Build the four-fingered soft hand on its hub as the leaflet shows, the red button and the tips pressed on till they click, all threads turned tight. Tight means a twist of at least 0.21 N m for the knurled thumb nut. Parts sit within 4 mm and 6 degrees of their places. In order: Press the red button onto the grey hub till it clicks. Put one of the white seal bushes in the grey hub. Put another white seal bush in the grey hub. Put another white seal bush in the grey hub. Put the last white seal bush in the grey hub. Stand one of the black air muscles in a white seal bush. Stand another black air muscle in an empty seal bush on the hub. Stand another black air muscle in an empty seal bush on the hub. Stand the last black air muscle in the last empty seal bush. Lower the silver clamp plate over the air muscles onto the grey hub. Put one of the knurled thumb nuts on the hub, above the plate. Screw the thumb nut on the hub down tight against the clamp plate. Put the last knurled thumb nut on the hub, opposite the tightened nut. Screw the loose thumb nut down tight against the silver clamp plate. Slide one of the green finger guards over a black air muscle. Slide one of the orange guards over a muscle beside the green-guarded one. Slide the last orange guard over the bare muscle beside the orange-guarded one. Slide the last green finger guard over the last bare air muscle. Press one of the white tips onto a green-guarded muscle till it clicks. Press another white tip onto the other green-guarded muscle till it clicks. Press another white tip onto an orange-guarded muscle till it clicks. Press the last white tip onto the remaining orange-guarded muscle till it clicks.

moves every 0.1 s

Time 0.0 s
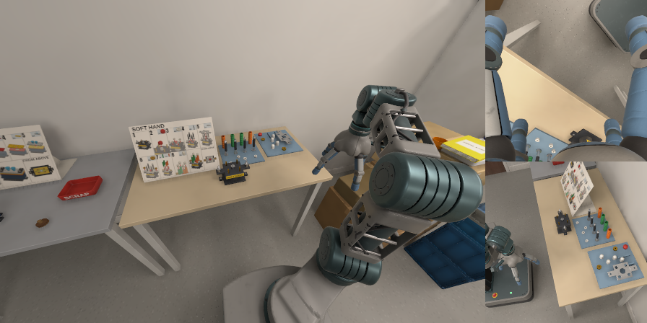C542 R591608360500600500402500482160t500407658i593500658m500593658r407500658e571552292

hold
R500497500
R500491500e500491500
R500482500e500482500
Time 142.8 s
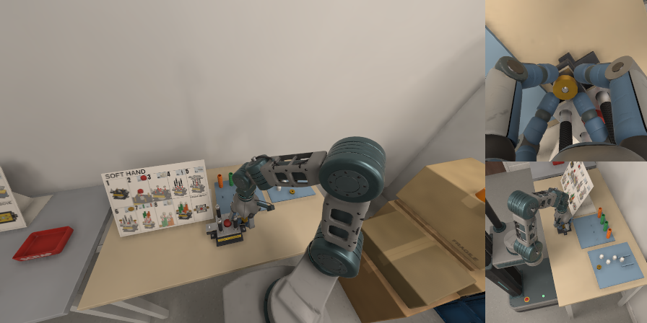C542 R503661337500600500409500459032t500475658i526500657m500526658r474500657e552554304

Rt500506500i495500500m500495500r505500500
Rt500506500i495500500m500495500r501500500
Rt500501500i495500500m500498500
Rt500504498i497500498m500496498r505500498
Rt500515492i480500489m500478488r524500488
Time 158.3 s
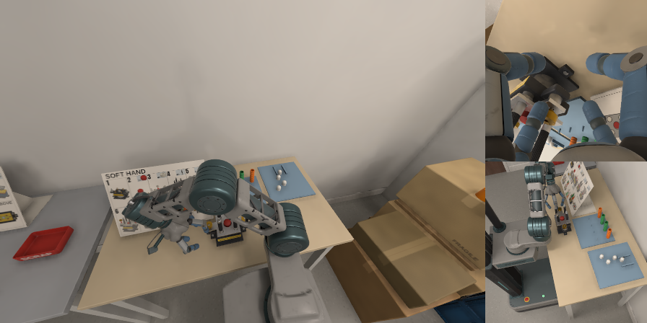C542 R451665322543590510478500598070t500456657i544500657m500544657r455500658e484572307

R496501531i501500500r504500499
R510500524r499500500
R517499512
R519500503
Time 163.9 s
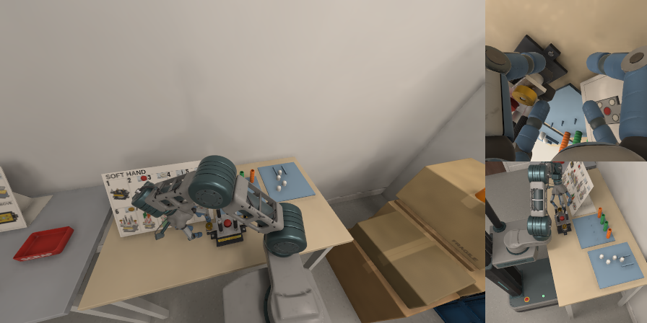C542 R453666333543590510478500597070t500456657i544500657m500544657r456500657e484572311

R509500496
R515500492
R515500488
R511500483
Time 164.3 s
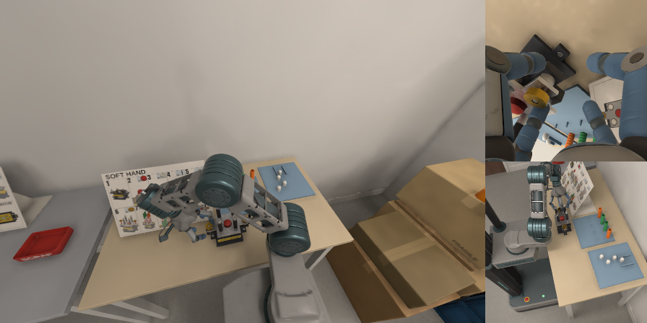C542 R458666330543590510477500597070t500456657i544500657m500544657r455500657e489570310

R504499481
R497499481
R491499484r505500499
R487500488r507500499
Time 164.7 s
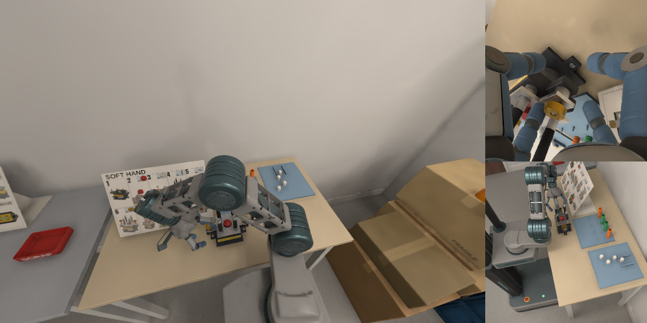C542 R458666323543590510478500597070t500456657i544500657m500544657r450500658e490570307

R483500494r509500499
R480499500r510500498
R479499508r512500498
R483500516r511500498
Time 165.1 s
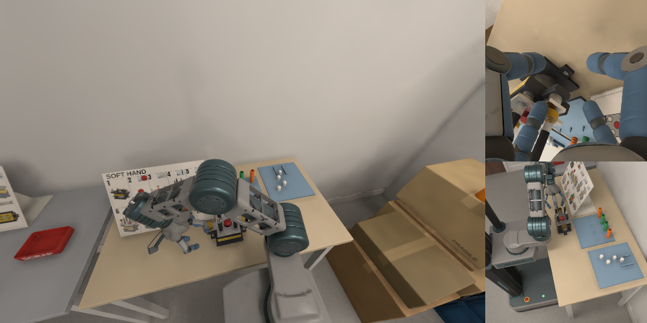C542 R452666322543590510479499598070t500455657i544500657m500544657r456500657e484572307

R492501522
R502501521r499500500
R513500517r495500501
R522500512
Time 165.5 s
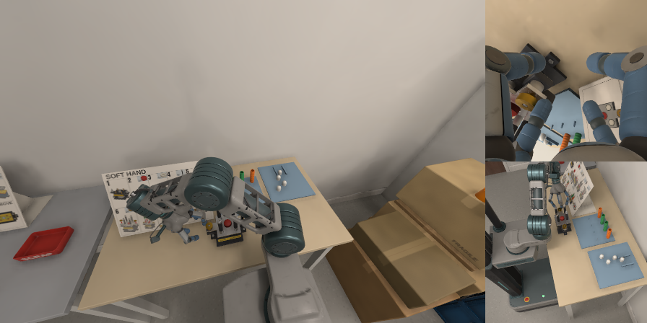C542 R452666331543590510478500598070t500456657i544500657m500544657r460500657e483572310

R520499501r496500501
R513499490r496500501
R506500482r495500501
R501499476
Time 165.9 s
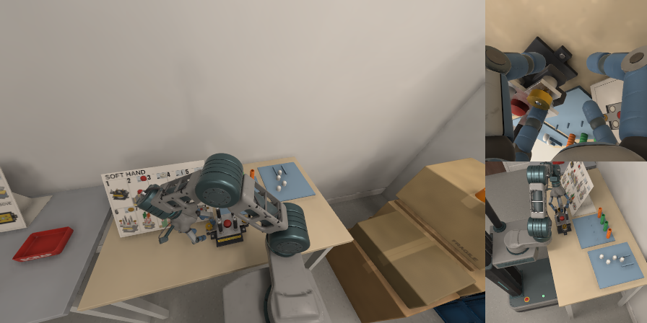C542 R458667329543590510477500597070t500456657i544500657m500544657r450500658e489570309

R497499473r504500499
R492499474r509500498
R484500482r511500498
R478500493
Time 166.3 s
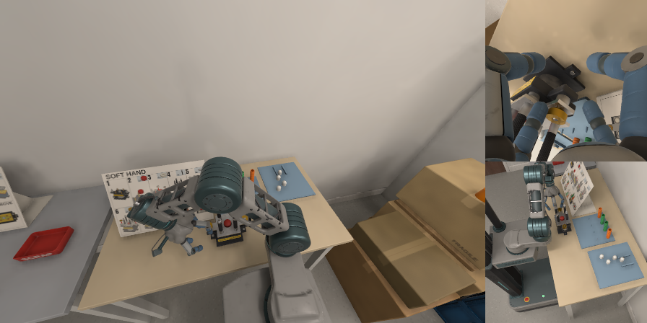C542 R455666319543590510477499597070t500456657i544500657m500544657r454500657e487570306

R478500510r502500500
R484500522
R494500529
R505500529
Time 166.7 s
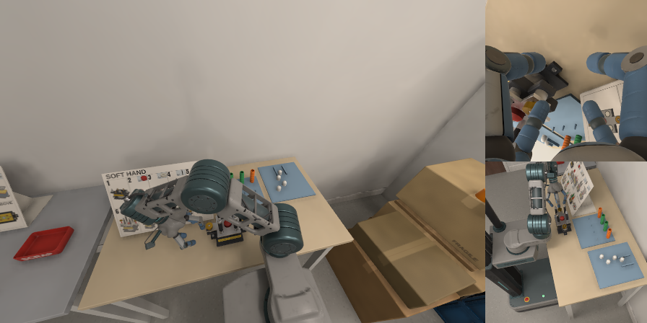C542 R449666327543590509478500598070t500456657i544500657m500544657r456500657e481573308

R517500520
R524500509e521496504
R521499497
R513499489
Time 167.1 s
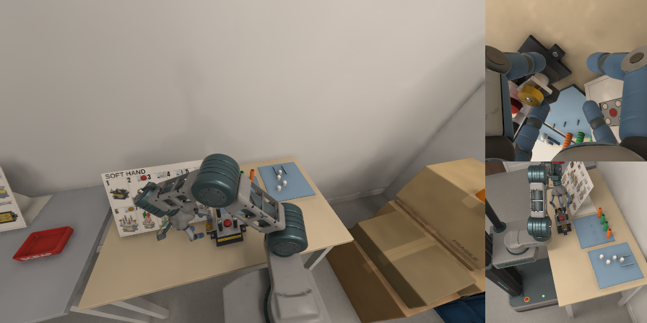C542 R456666332543590510478500597070t500456657i544500657m500544657r456500657e487571310

R505500482r499500500
R501500477
R497499473r506500499
R493499474r511500498
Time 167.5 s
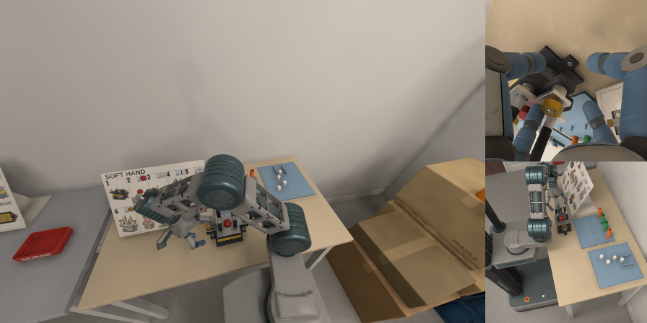C542 R458666324543590510477500597070t500456657i544500657m500544657r447500658e489569307

R484500482r513500498
R477500494r508500499
R478500510r501500500
R484500522r498500500
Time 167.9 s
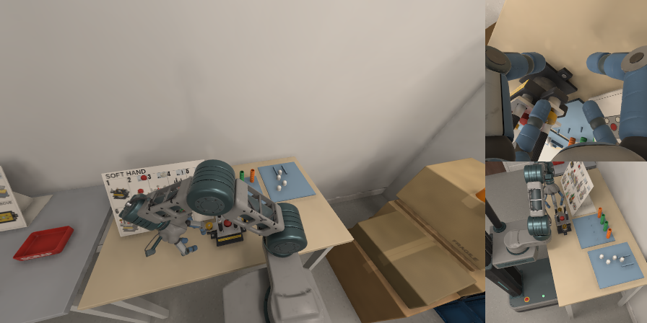C542 R450666321543590510478500597070t500456657i544500657m500544657r458500657e483572306

R495500528
R505500528
R517500520
R524500509
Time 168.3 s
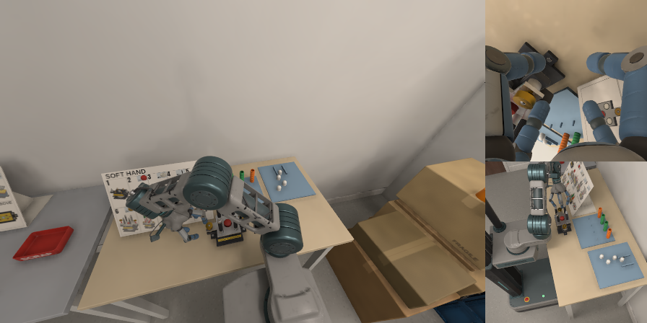C542 R452666331543590509478500598070t500456657i544500657m500544657r456500657e483572310

R521500498
R513499489r499500500
R505499482r499500501
R501499477
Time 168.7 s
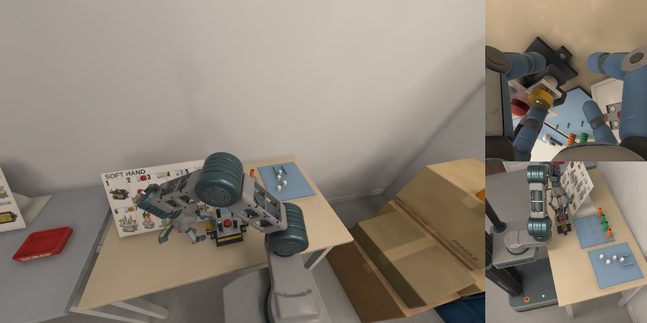C542 R458666329543590510477500597070t500456657i544500657m500544657r450500658e488569309

R497499474r506500500
R492500475r511500499
R483500482r513500498
R478500493r510500498
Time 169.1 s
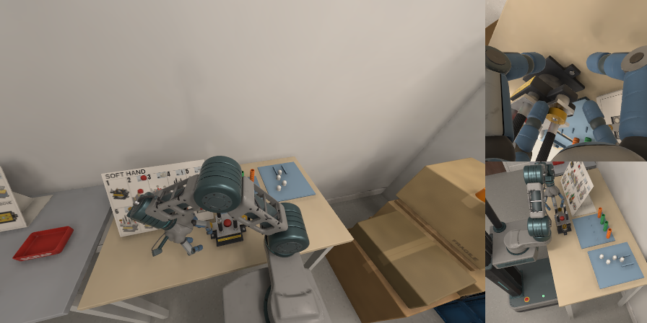C542 R455666320543590510477499597070t500456657i544500657m500544657r456500658e487569306

R478500509r502500499
R484500522r498500500
R495500528
R505500528
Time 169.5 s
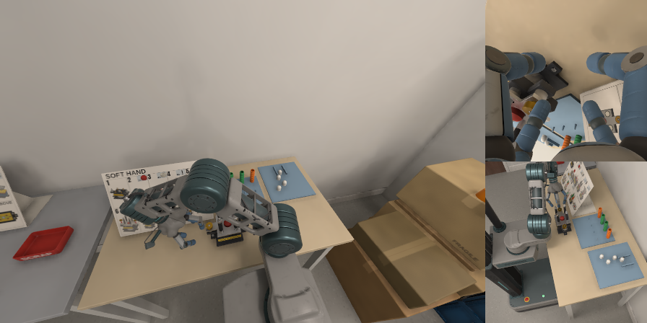C542 R449666327543590509478500598070t500456657i544500657m500544657r457500657e481572308

R512500521r498500500
R517500512
R523499502
R527499494
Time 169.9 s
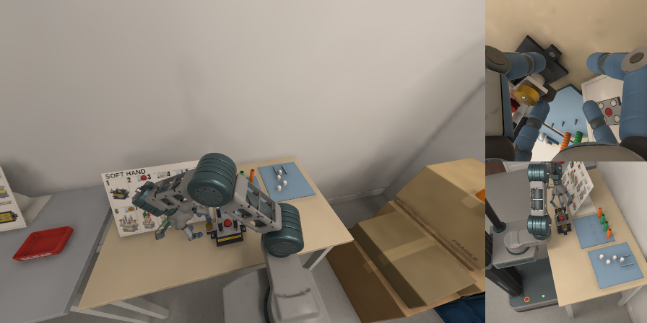C542 R456666333543590510478500598070t500456657i544500657m500544657r456500657e486570311

R521500488
R512500486499500501500e516497497
R506497491497498506500
R506495498496496510500
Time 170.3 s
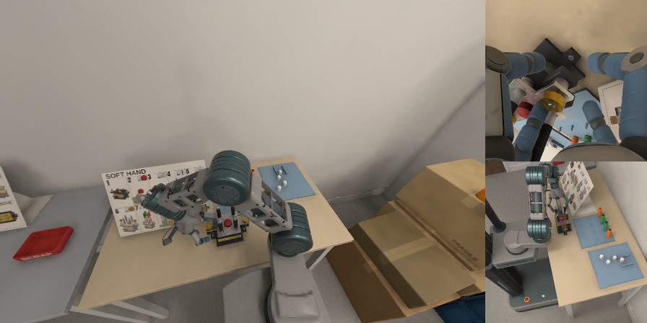C542 R462666328540591510476500597070t500456657i544500657m500544657r455500657e495567310

R505496501496497508500
hold
hold
R500500500500500500500
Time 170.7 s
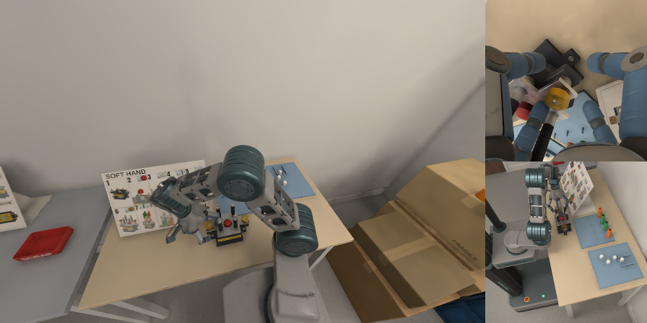C542 R463665328533594507474502596070t500456657i544500657m500544657r455500657e501565311

R501499500500499501500t500504500i496500500m500495500r504500500
R503497501498497506500
R505494501496495512500r504500500
R508492501495494515500t500504500i496500500m500495500r504500500
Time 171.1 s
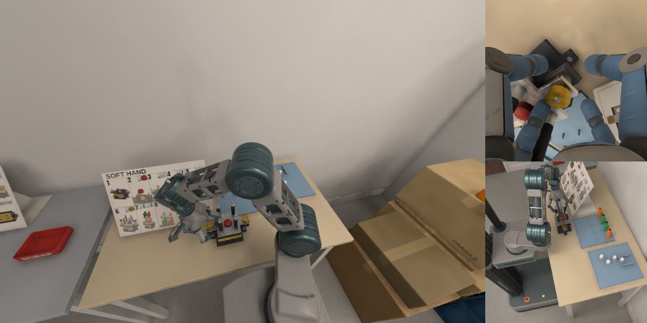C542 R464664328524597506469502595062t500459657i541500657m500540657r459500657e507562311

R507493501495494515500i496500500m500495500r504500500
R506494502495494515500t500504500r504500500
R506494502496494514500t500504500i496500500m500496500r504500500
R504496501498496509500i496500500m500496500r504500500
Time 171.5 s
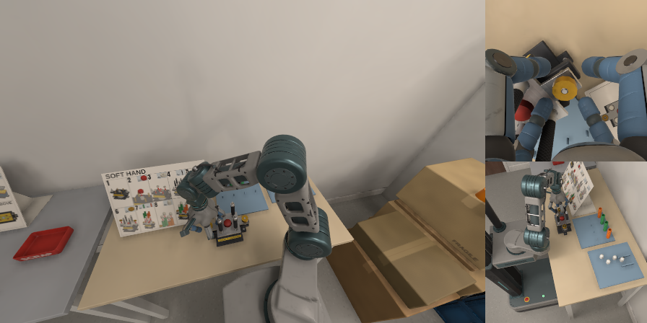C542 R466661329503600501460500592053t500464657i537500657m500535657r463500657e523558311

R501499500t500504500m500496500r504500500
Ri496500500m500496500r504500500
Rt500504500i496500500m500496500r504500500
Rm500496500r504500500
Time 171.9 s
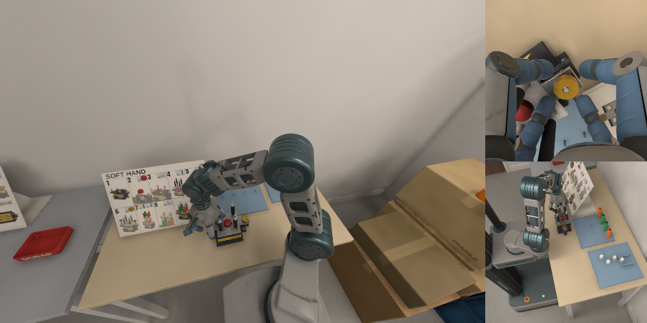C542 R466661329500600501459499591045t500467657i533500657m500531657r467500657e525557311

Rt500504500i496500500m500496500r504500500
Rm500496500r504500500
R500499500500503500500t500504501i496500501m500496501r504500501
R500500500499512500500t500503501i496500501m500496501r500500501
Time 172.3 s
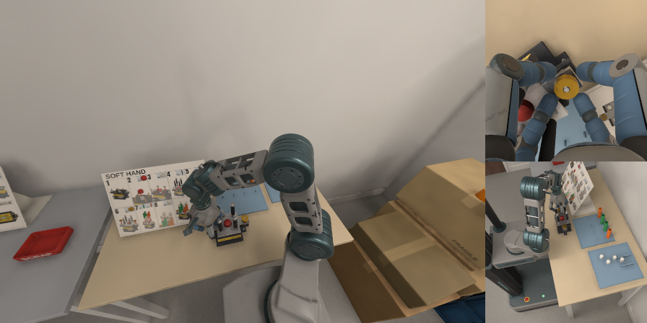C542 R466661329500600500460500592036t500471657i529500657m500527657r472500657e525558311

R500500500499521500500t500504500i496500500m500495500r498500500
R500500500500525500500t500505500i495500500m500494500
R500500500500523500500t500505500i495500500m500493500
R500500499500514500500t500505500i495500500m500499499r499500500
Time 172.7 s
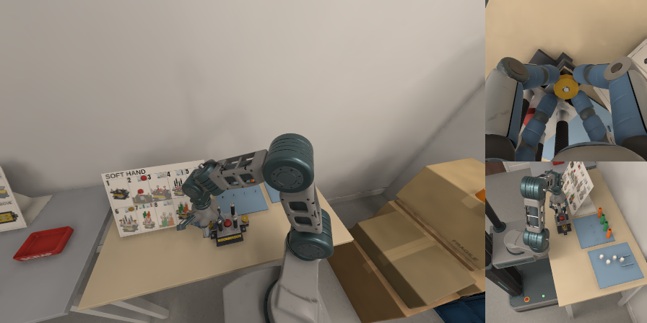C542 R466661329500600500492500600026t500477658i524500658m500522659r471500657e525558311

Rt500505500i495500500m500500499
Rt500500499i497500500
Rt500512493i481500490m500476488r519500492
Rt500511494i482500491m500478490r518500493
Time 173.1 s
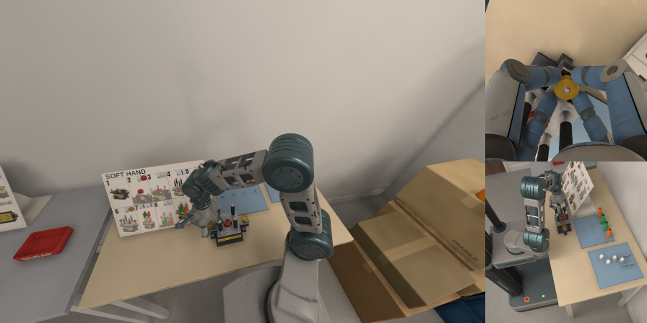C542 R466661329500600500497500600024t500480657i521500658m500522658r473500656e525557311

Rt500503500i496500498m500495498r503500499
R501499500t500498502i503500501m500504501r491500503
Rt500496501i506500500m500506500r489500502
Rt500493500i508500500m500507500r488500502
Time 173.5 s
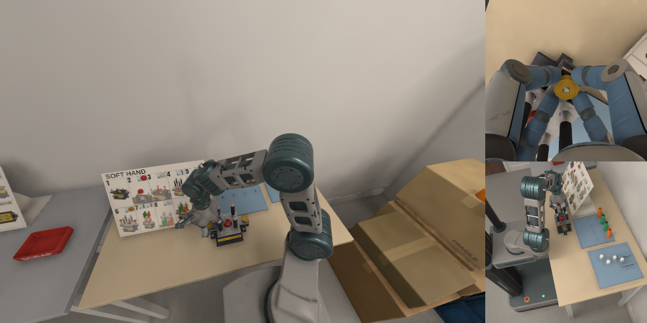C542 R466661329500600500496500600027t500478658i523500658m500525658r472500657e525557311

Rt500491500i508500500m500506500r493500501
Rt500494500i505500500m500503500r500500501
Ri502500500r505500500
hold
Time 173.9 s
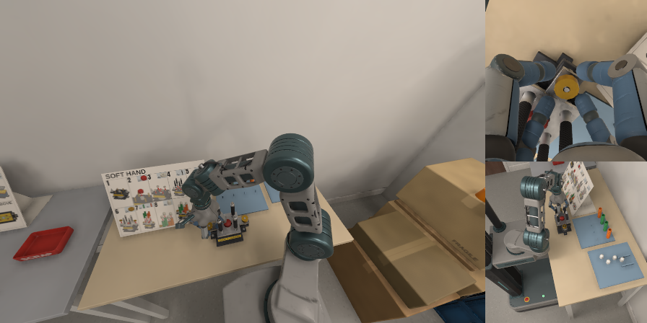C542 R466661329500600500496500600040t500470658i530500658m500530658r467500658e525557311

Rt500501500
hold
Rm500500499
hold
R500500500500495500500
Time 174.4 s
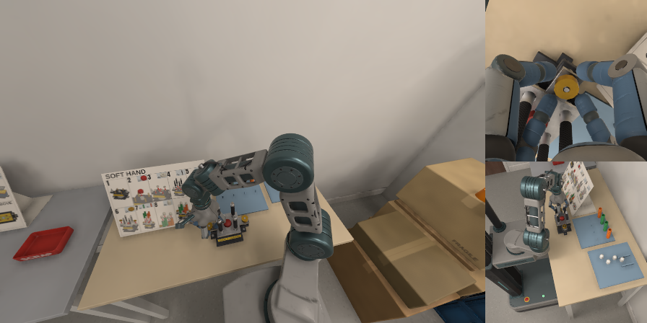C542 R466661329500600500496500600039t500471658i530500658m500529657r471500657e525557311

R500500500500477500500
R500500500500463500500
R500500500500473500500
hold
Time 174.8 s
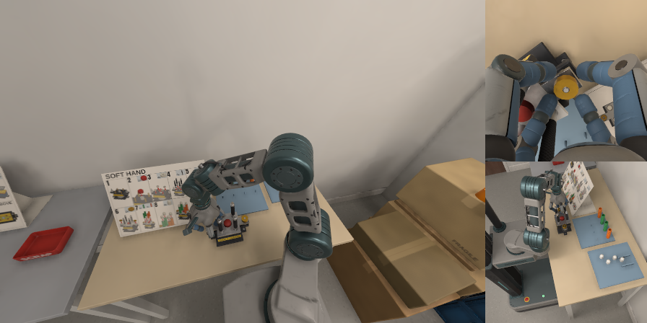C542 R466661329500600500459500591039t500471658i530500658m500529657r471500657e524557311

R501500500500499500500
hold
Rt500506499i494500499m500496500r505500500
hold
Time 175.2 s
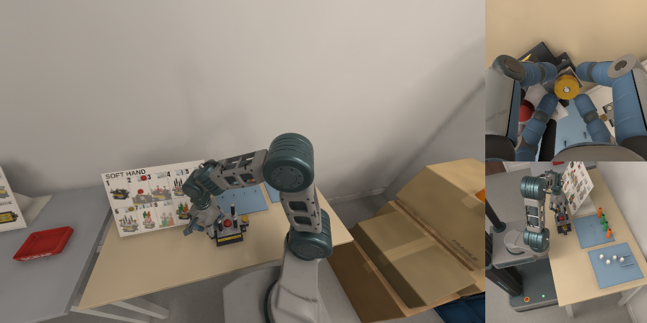C542 R466661329500600500459500591035t500474658i527500657m500528657r473500657e525557311

Rt500506500i495500500m500496500
Rt500504500i496500500m500496500r505500500
Rt500504500i496500500m500496500r505500500
Rt500501500i495500500m500496500
Rt500502499i498500499m500498499r502500499
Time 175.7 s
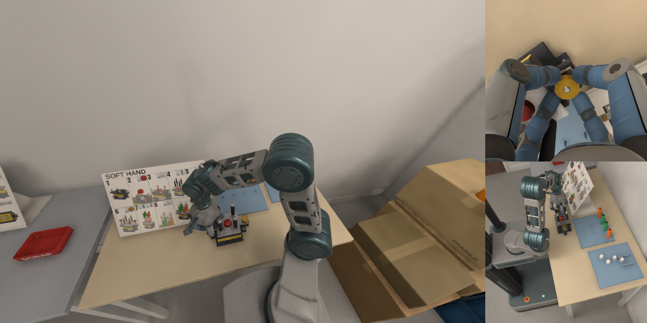C542 R466661329500600500460500591027t500478658i523500658m500524658r477500658e525557311

Rt500514493i480500490m500480490r520500489
Rt500525485i465500476m500464477r536500476
Rt500530480i457500467m500457468r543500467
R500499500500502500500
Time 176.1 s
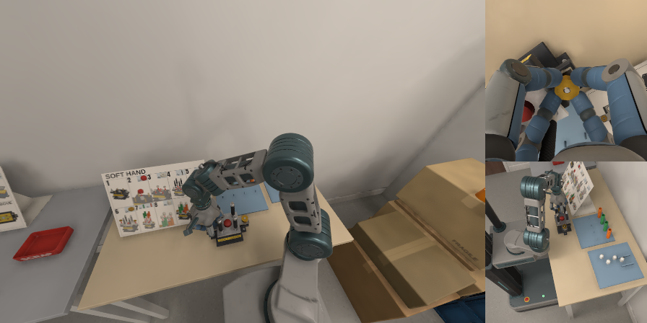C542 R466661329500600500459500591022t500481656i520500656m500522657r479500656e525557311

R500499500500512500500t500528482i459500469
R499499501500521500500
R500499501500525500500t500525485i462500473m500461473r538500473
R500499501500524500500t500520489i469500480m500468480r532500480
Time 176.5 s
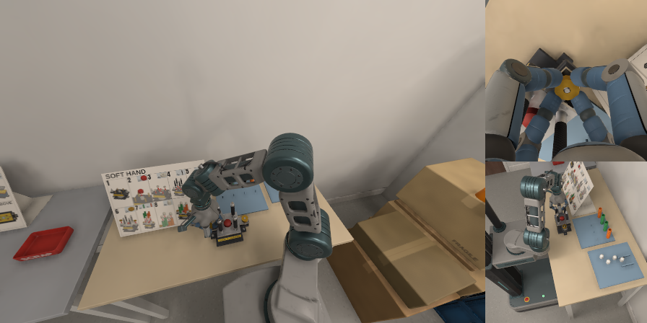C542 R466661329500600500483500599022t500481656i520500656m500522656r479500656e524557311

R500499501500515500500t500522487i466500477m500465477r534500477
R500499501500506500500t500525485i462500473m500461473r538500473
Rt500528482i459500468m500458468r542500468
hold
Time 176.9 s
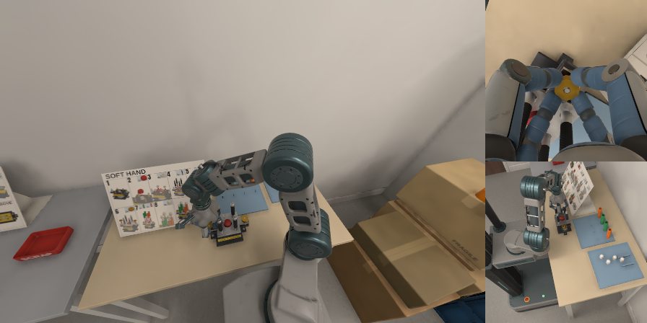C542 R466661329500600500496500600022t500481656i520500656m500522656r479500656e524557311

Rt500520489i469500480m500468480r531500480
Rt500506498i490500496m500490496r510500496
Rt500499500i501500500m500501500r499500500
Rt500497500i503500500m500503500r497500500
Rt500494500i505500500m500505500r495500500
Rt500491500i508500500m500508500r492500500
